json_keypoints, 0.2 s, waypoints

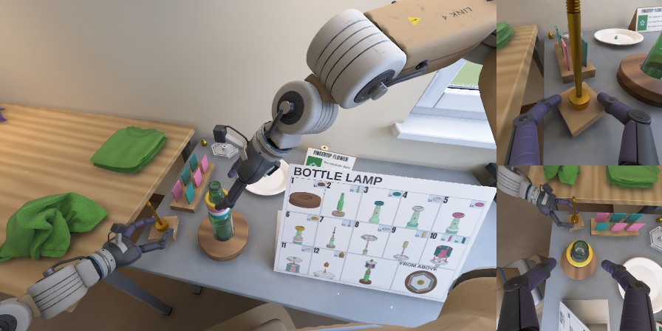R 369 -74 246, 28 45 -85, 85 -53 0, 71, tips 0 -44 146, 0 43 147. L 456 123 44, 61 -64 -47, -73 -69 0, 55, tips 0 36 146, 0 -36 147. Base. Head -20 45. Camera 107 -27 577, 66 -24 -71, -34 -94 0
{"right": {"points": [335.2, -127.1, 348.4, 330.4, -49.5, 246.4, 407.1, -97.6, 246.4], "thumb": [0.0, -44.0, 146.2], "index": [0.0, 43.2, 146.7]}, "left": {"points": [383.6, 200.4, 99.7, 429.1, 97.5, 43.5, 483.8, 149.3, 43.6], "thumb": [0.0, 36.4, 146.0], "index": [0.0, -35.6, 146.6]}, "base": [0.0, 0.0, 0.000], "head": [-0.348, 0.784]}

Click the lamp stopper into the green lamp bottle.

{"right": {"points": [335.3, -127.0, 348.4, 330.5, -49.4, 246.3, 407.3, -97.5, 246.4], "thumb": [0.0, -43.9, 146.2], "index": [0.0, 43.6, 146.6]}, "left": {"points": [384.5, 198.9, 98.7, 430.2, 96.3, 42.2, 484.7, 148.1, 42.3], "thumb": [0.0, 36.2, 146.0], "index": [0.0, -35.9, 146.7]}, "base": [0.2, 0.2, 0.000], "head": [-0.345, 0.784]}
